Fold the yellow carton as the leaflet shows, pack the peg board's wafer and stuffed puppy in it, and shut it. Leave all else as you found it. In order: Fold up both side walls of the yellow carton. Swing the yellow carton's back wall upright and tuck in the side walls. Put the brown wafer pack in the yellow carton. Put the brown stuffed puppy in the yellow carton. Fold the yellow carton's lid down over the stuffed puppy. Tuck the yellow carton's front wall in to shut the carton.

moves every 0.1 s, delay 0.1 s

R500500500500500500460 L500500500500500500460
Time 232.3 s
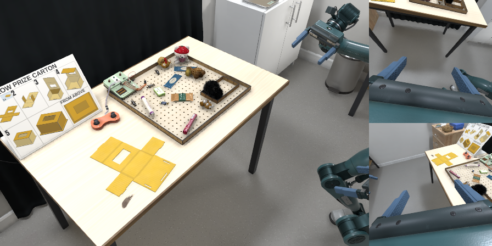C544 R610649500427547451440489579110e668680574 L626695393454565560578499562110e699713337

R499509498500503497460 L497502504499496498460
R497524495501507491460 L492506511498491495460
R495539492501511486460 L486510518498485491460
R495550490501514483467 L483514523497481488467
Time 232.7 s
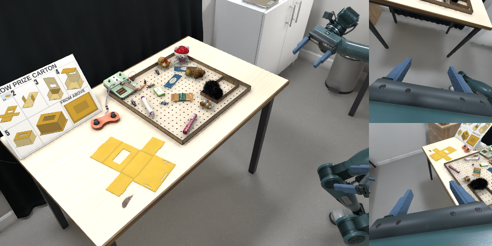C544 R609662497429558460449497586075e665681572 L621698399451572550566493575075e693710336

R495554489501515481500 L482515525496479487500
R495555489501515480500 L482514525496479487500
R495555488501515480500 L482514525497478488500
R496554489501515481500 L483514525497479488500e457495530
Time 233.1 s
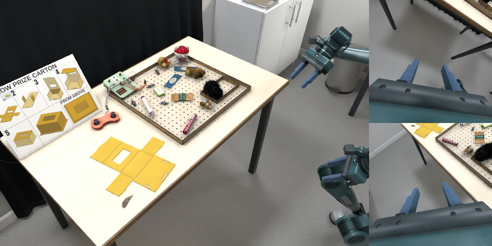C544 R606683493440576474468507594056e659686565 L614704408453582532541488591056e674708345

R497554488502516480500 L483514526496479487500e458486527
R497553488502516480500e487506482 L483513525496478487500e461480526
R498546489501514483500e490504486 L486512522496481489500e469481523
R498537492501511487500 L489510518497485491500e476484520
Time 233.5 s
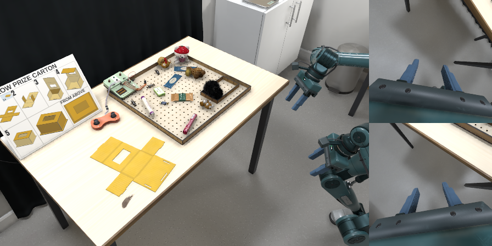C544 R605705488460591488493511599056e653690556 L607710419462592514508489599056e657701356

R499523495500506492500 L493506510499491495500e487490511
R500509498500502497500 L498502504500496498500e495495504
hold
R500499500500500500500
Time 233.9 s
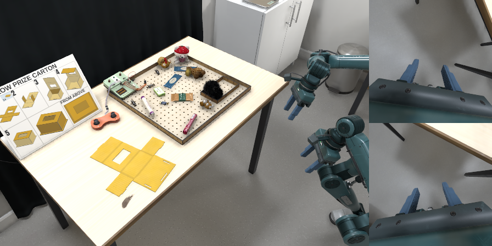C544 R605711486466593490499510599056e652692554 L605711422466594509499490599056e654698359

hold
B501501499
B503503498
B507506497
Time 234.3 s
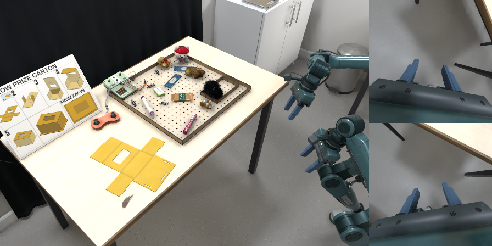C544 R604711486466593490500511599056e652692553 L605711422466593510499490599056e653698359

B511509495
B515512492
B518514490
B521517489
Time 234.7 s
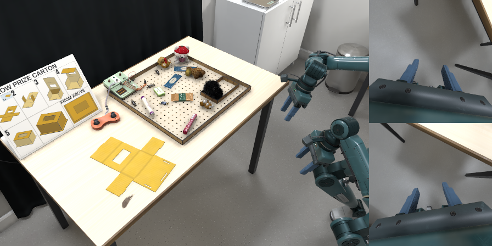C544 R599711484466593491502511599056e648692550 L598711419466593510502490599056e645698355

B525520487
B528522486
B530524484
B533526483
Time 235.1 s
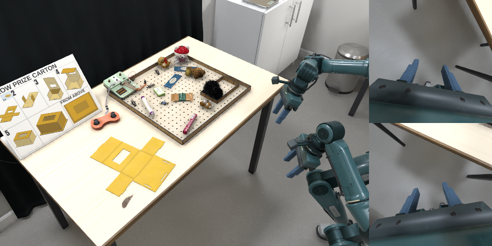C544 R589711480465593492506511599056e641692544 L585711416467594512506490599056e629698349

B536528481
B538530480
B540532479
B542534478
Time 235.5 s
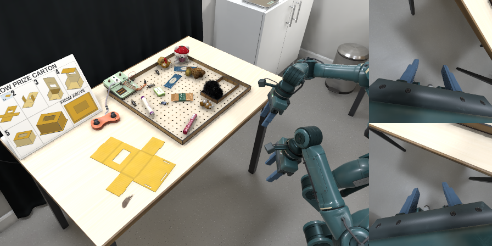C544 R574711475465593494512511599056e630692536 L566711411467593514512490599056e606698343

B544535477
B546536476
B547537475
B548538475
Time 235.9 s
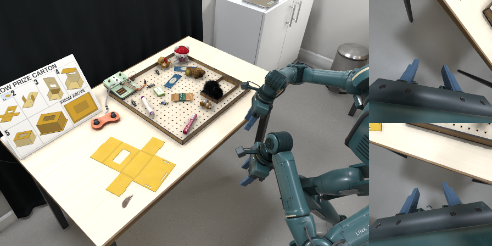C544 R553711470464593497520511597056e616692527 L540711407469594516520490597056e579698336

B549538475
B549538475
B549538474
B549538474
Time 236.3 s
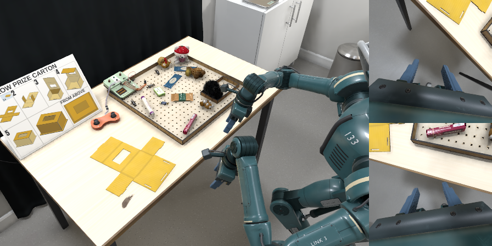C544 R536711467464593500527511596056e600692519 L518711405470593519527490596056e548698331

B548538475
B547537475
B546537476
B545536477
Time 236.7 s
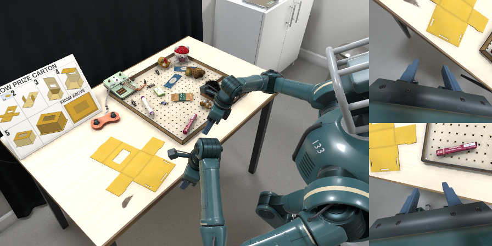C544 R516711466464593502534511593056e584692512 L494711405471594521534490594056e518698329

B544535477
B542533478
B541532478
B538530480
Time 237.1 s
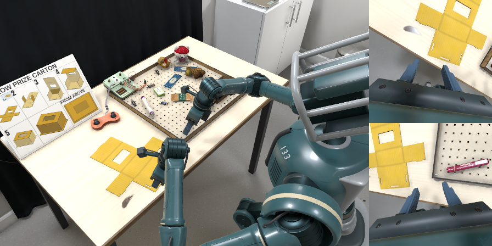C544 R499711465465593505540510591056e570692507 L472711406473594523540490591056e491698329

B536528481
B533526483
B530524484
B527522486
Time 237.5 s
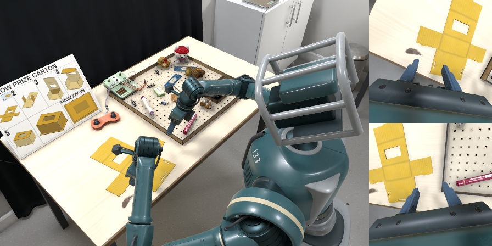C544 R485711466465593507545510589056e558692504 L455711408474594524545490589056e470698330

B525520487
B521517489
B518514490
B514511492
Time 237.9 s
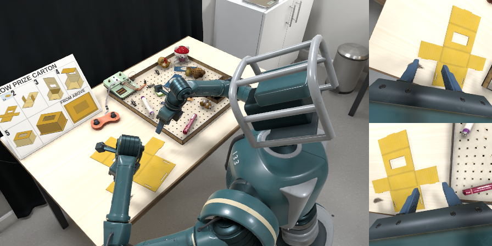C544 R476711467465593508548510587056e550692502 L444711410475594525548490587056e456698331

B511509494
B507506497
hold
hold
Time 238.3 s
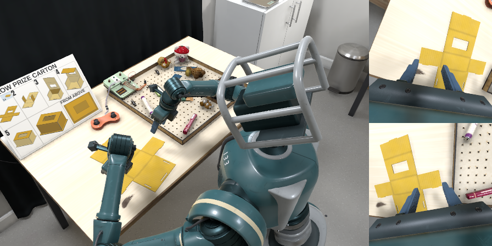C544 R472711467465593508549510586056e547692502 L441711411475594525549489587056e451698332

R500501500499500499500 L500500500499500499500
R499504500496499494500e496494500 L499505500496501494500e497494503
R499508501493498487500e492487501 L499509501493502487500e495487505
R499511502490498482500e487482499 L498512501490502482500e493482509
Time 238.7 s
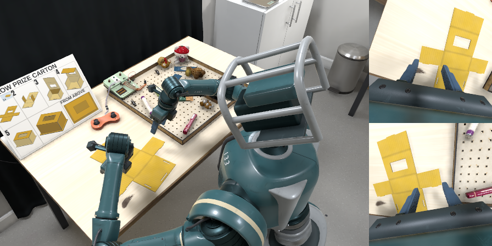C544 R472713467475597503549510587056e546689502 L441713411485597520549490586056e450695333

R499513502487498479500e483481497 L498514500487502478500e493479514
R498513502486498477500e480481494 L497514499486502477500e494479518
R498512502486498477500e476482490 L497513500486502477500e496480522
R498511502487497477500e474484486 L497512500487502477500e498482526
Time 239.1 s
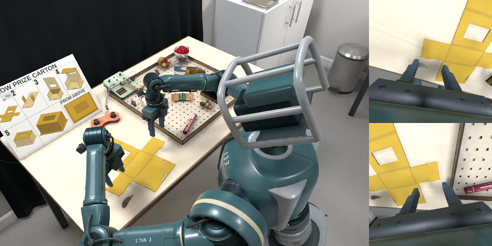C544 R472719468509598483549511586056e537681499 L440719411520598501549490587056e448686341

R498511503488497478500e471486482 L497511500487502478500e501484531
R498508502490498482500e474489481 L497509500489502481500e503487529
R498506502492499487500e479493483 L498506500492501486500e504490523
R499503501496500493500e488496490 L498503500496500493500e503495513
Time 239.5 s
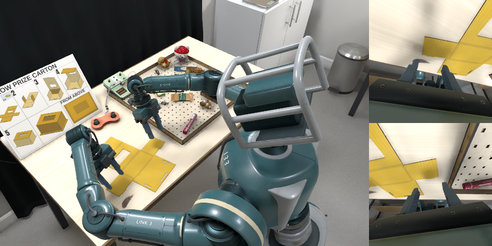C544 R471723468536588469549511586056e526676491 L439723411547587485548489587056e448681353

L499501500
R500500500500500500500
hold
hold
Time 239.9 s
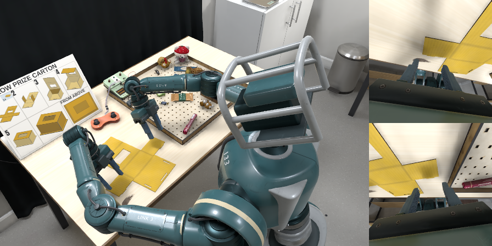C544 R471723469538587467549511586056e525676490 L439723411548586484548489587056e449680355

R502516499e500502500 L502516500e499501498
R503531498500499499500e500507499 L504529501500501499500e501502500
R502530498 L503526501e501503501
R500519498 L501516500e501501499
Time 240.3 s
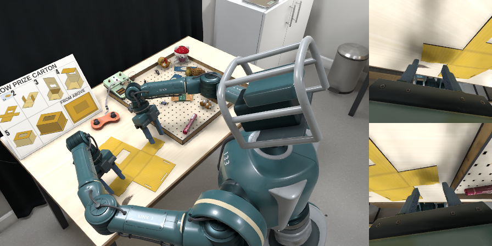C544 R472733468540586468549510587056e525679489 L440732412549586484549489587056e449681355

R500510500 L500508500
R501507500 L500506500
hold
hold
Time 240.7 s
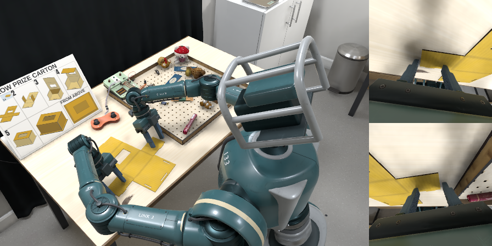C544 R472735468539586468549510587055e525680489 L440734412549586484549489587055e449681355

R499502498 L501502502
R498500496 L502500504
R497500495 L503500505
R498499496 L503499504
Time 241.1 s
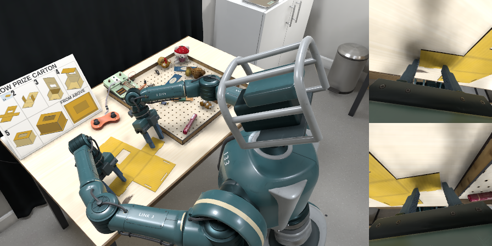C544 R471735467540586468549509587056e524680488 L440734413549586483549489587056e449681356

R498497497 L502497503
R498493497 L501493503
R498489496 L502489503
R498486495 L503487504
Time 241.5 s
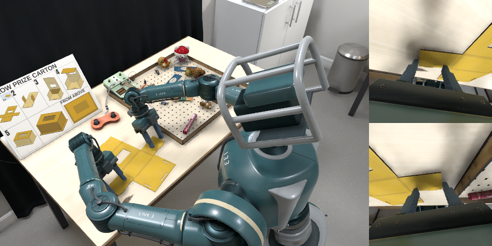C544 R471732467540586469549509587056e524679489 L440731413548586483549490587056e449680356

R497484494 L503484505e499490500
R496483493 L504483507e499485502
R495483492e497489498 L504484508
R496486492e496486498 L504486508
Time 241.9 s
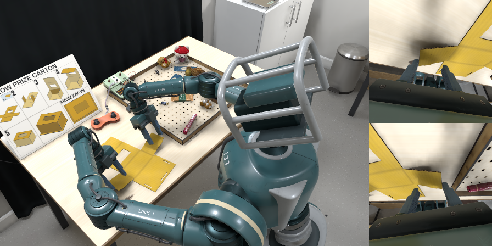C544 R470726465540586469549509587056e523675488 L441725414548586483549490587056e449675357

R499494498 L501493502
R503503505 L497502495
R504512509 L495513492501499500500
R503518508 L495519493
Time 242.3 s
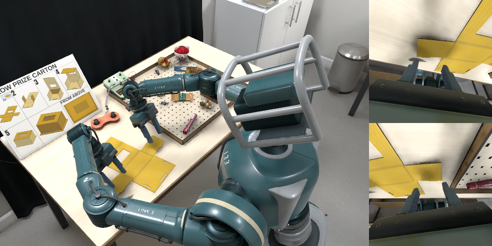C544 R471726466539586468549510587056e524674489 L440725413549586484548489587056e448675355

R501520504 L497520497
R500518502 L499518500
R500511500 L500510501
hold
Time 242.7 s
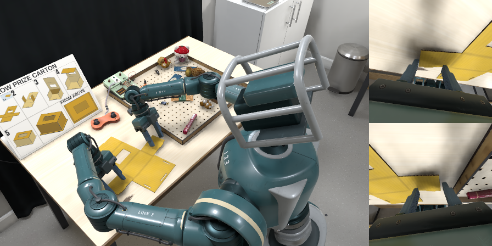C544 R471734467539586468549510587056e524677489 L440732413549586484548489587056e449678356

L500500500
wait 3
R499500498500501500500 L500500502500501500500
R498500496 L500500503
R498498496 L500498503500501500500
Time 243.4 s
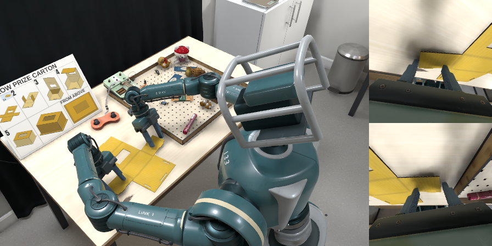C544 R471734467539586468549510586056e524677489 L440732413548586484549489587056e449678357

R498495496 L501495503
R497489495499500501500 L502489505
R496484493 L504482506502500499500
R495482491498500501500 L505479508
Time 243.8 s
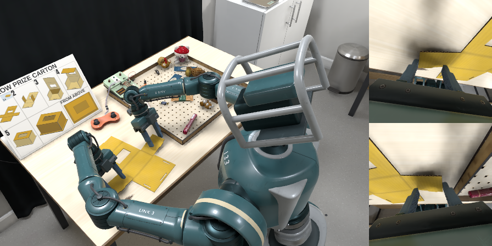C544 R470730466539586468550510586056e524675488 L440729414548586483549489586056e449676357

R494481489497500502500 L506480510503500498500
R493481488496500502500 L507481513503500498500
R492482486496500502500 L508482514504500498500
R492484486497500502500 L508483514504500498500
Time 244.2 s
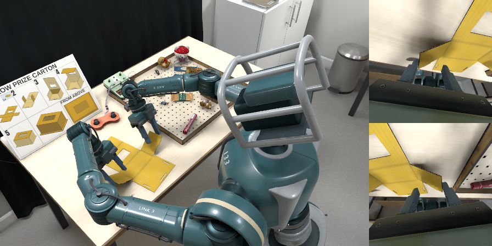C544 R468722462537586465549514586056e522672487 L442720418550586486549485586056e449673359

R492485485497500502500 L508485514503500498500
R492488487497500502500 L507488514503500498500
R492492489497500502500 L507492513503500498500
R492500490 L505500511
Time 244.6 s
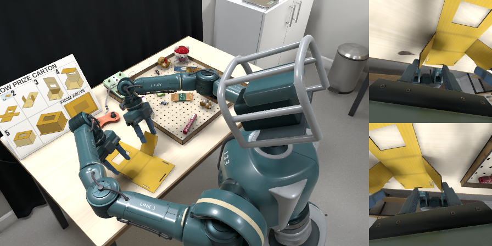C544 R464716456535585461549519585056e520671485 L445715424552585490549480585056e450671363

R492508491 L503508511
R492516493 L502516511
R492518496 L501519510
R495512498 L500514506
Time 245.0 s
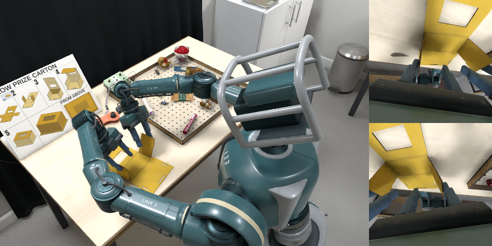C544 R461720452534585460549520585056e517673480 L447719429553584491549478585056e452674368

hold
hold
hold
hold
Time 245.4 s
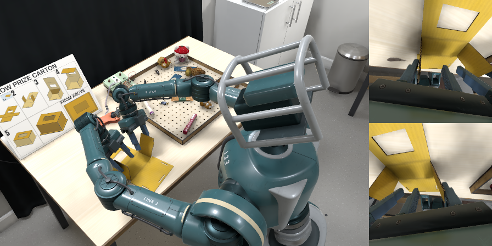C544 R460722452534585460549520585056e516673480 L447721430553584491549478585056e453674368

hold
hold
L499499500
hold
hold
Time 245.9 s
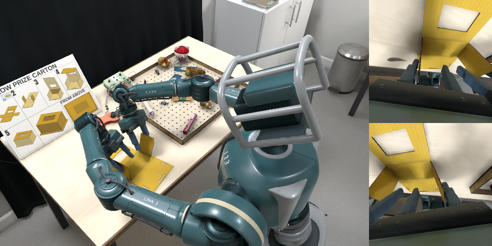C544 R460722452534585460549520585056e516673480 L446721430553584491549478585056e453674368

hold
R499503501504500497460 L497503496495500503460
R498506502509500494460 L493505493490500506460
R498507502511500493460 L492506492488500507460
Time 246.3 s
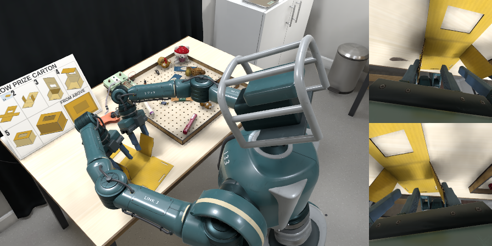C544 R460724452538586465549513586044e514673476 L445722428549586485549487586041e454673371

R499506503510500494460 L493505492488500506460
R499503502506500496465 L496503495493501504500
L498501498
R500500500
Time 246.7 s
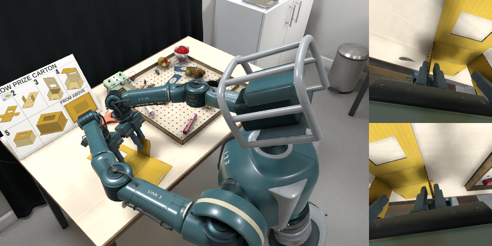C544 R459725453544586474550501587008e511673470 L443723426544586475550499586005e456672374

L500500500
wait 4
L500501500
hold
hold
R502499499504500504500 L502500499502500505500
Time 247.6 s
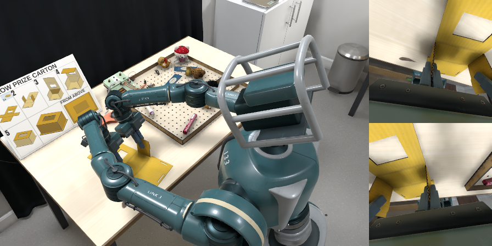C544 R459725453543586473550502587002e511673471 L443723426544586475550499586002e456672374

R504498498507500509500 L504499498505500510500
R506497497508500513500 L506498496508500513500
R507497496509499515500 L507498496510500514500
R508498496510499516500 L508498495510500515500
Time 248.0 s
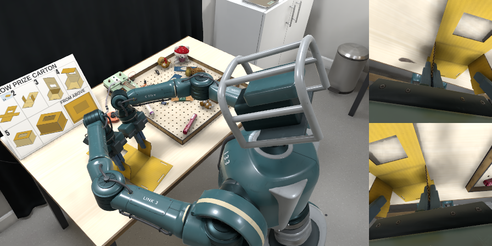C544 R461724452529594482550501587002e519669484 L445722425530594483550500586002e449670360

R508498495510499516500 L509499495510500515500
R508499495510499515500 L509499495510500515500
R508499495510500516500 L509500495510500515500
R508500495509500516500 L509500496510500515500
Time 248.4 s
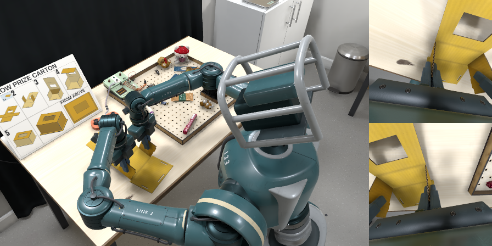C544 R465723450505600497550500587002e527665492 L448721423506600498550499586002e446667348

R508501496509499516500 L508501496509499515500
R508502496510499515500 L508502496509500515500
R508502495510499515500e508493506 L508502495509500515500
R507503496509499515500e506493504 L508503495509500514500
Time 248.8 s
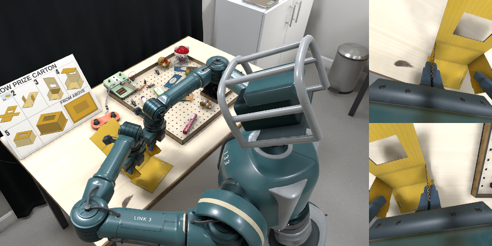C544 R468723448481598511550500587002e532662496 L452722421481598512550500586002e445666341

R507504496509499515500 L508503496509500514500
R507504496509500514500 L508504496509500514500
R507505496509500514500 L507504496508500514500
R507506497509500514500 L507505496508500514500
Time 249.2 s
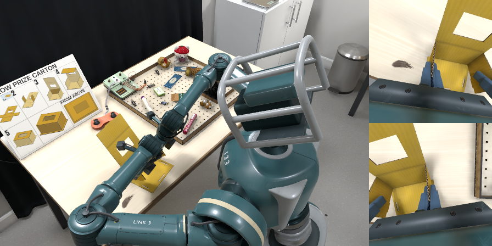C544 R471724447459588523550500587002e532662497 L455723419459588524550499587002e445667338

R506506497510500514500 L507505497509500514500
R506507497510500514500 L507505497509500514500
R506507497509499514500 L506506497508500513500
R505507498509499513500e489510491 L505506498508500513500e501507511
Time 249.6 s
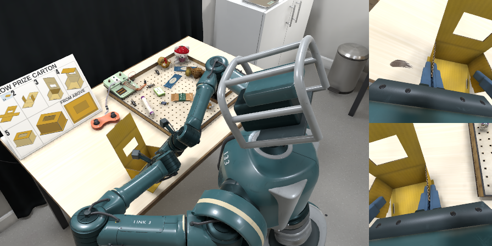C544 R474726445441573534550500587002e529666495 L458725417440573534550500587002e446672341

R504507498508500512500 L504505498507500511500
R502505499505500506500 L503503499504500506500
hold
hold
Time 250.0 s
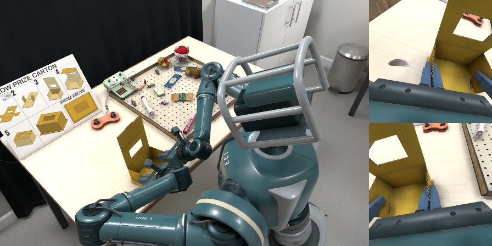C544 R475727444431560539550501587002e527669492 L459727416430560540549500587002e446674344

R500502500502500501500 L501500501501500500500
R501502500502499502500 L502501500502500501500
R500502500503499503500 L502501500502500502500e500499504
R500502500503500503500 L502502500502500502500e500496506
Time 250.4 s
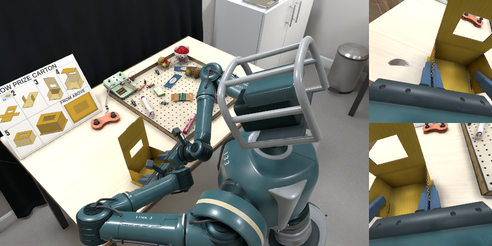C544 R476728444429558540549501587002e526669492 L459727416429558540549500587002e446674345

R500503500503500504500e494499495 L501502500503500503500e501497507
R500503500503499504500e492495492 L501502500503501503500e501496506
R500503500503500503500 L502502500502501502500e501489510
R500502500503500503500e492496491 L502502500502500502500e502481517
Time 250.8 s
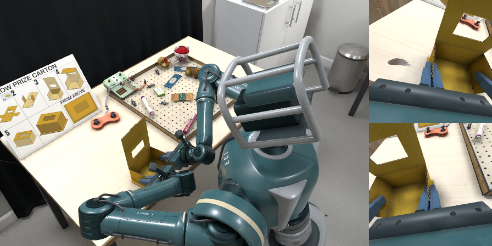C544 R476729444426553541549501587002e524669489 L460728416426552542549500587002e447672350

R500502500503500503500 L501503499502500502500e504482518
R500502500503500503500e492496491 L501502499502500502500e504484516
L500502499
hold
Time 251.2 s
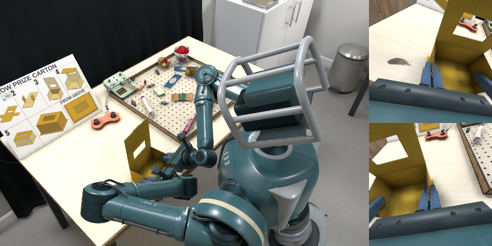C544 R476729443424548543550501587002e521667486 L460728416423547543549500587002e448665357

hold
R500500500500500500500 L500500500500500500500
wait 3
R499500500500500500540 L499500500500500500528
R499500500500500500540
